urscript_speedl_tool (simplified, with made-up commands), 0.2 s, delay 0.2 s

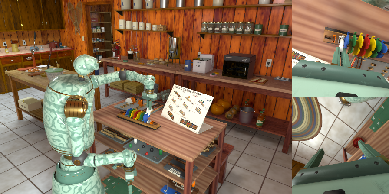R -97 952 1052, 0 100 0, -15 0 99, 110. L 27 619 1485, -1 100 0, -81 -1 59, 6. Base. Camera 1569, 0 34 94, 100 0 0

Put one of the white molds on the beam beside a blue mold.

right: speedl(in_tool([0.000, 0.000, 0.000, 0.00, 0.00, 0.00]), a=5)
right: rq_move(0)
left: speedl(in_tool([0.001, 0.001, 0.042, 0.00, 0.00, 0.00]), a=5)
left: rq_move(255)
set_base([0.000, 0.000, 0.00])
